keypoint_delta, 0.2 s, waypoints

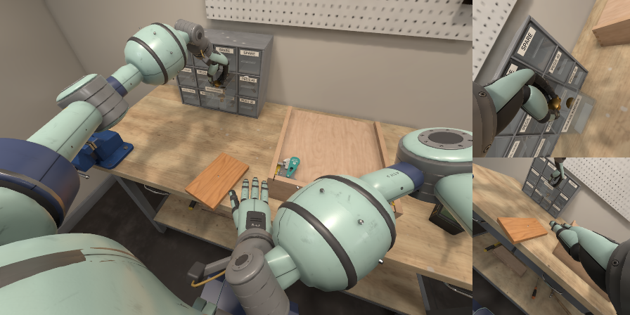R 24 432 179, 2 98 21, 12 -21 97, 30, tips 56 104 74, 27 144 96, 4 153 102, -17 145 97. L -75 346 707, -17 96 21, -75 1 -66, 23, tips 15 -26 124, 24 -65 125, 6 -63 124, -10 -43 55. Camera 534, 0 74 67, 100 0 0

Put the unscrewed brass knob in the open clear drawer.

R500500499500499505499500497t500500500i500500500m500500500r500500500 L501510505511500507488501487t501488497i499508497m500505498r500500500
